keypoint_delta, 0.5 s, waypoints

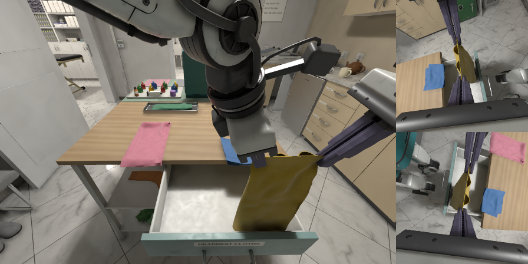R 266 221 225, -23 95 20, -2 -21 98, 3. L 129 223 225, 43 87 22, 1 24 -97, 3. Base. Head 0 34. Camera 1259, 0 56 83, 100 0 0

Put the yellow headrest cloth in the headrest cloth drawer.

R511613583478492510479493501 L505605584488504504488506495 B500500500 E500501
